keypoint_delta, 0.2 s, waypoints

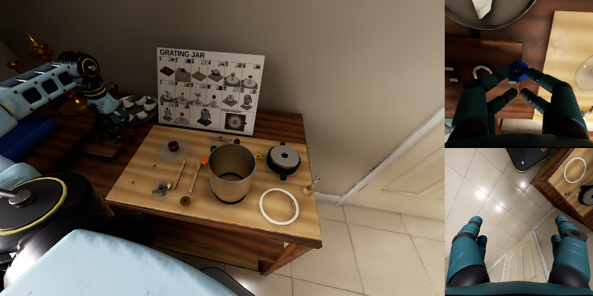R 421 145 23, 0 100 0, -48 0 88, 112, tips 19 -66 131, 19 66 131, -19 66 131, -19 -66 131. L -385 434 481, 1 100 0, 99 -1 -16, 25, tips 19 20 131, 19 -21 131, -19 -10 127, -19 10 127. Base. Head 33 49. Camera 526, 0 75 66, 100 0 0

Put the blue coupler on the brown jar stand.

R500500500500501500500501500i500500500m500500500r500500500 L431508478482500502512500498t500493498i500511497m500499501r500501501 B500500500
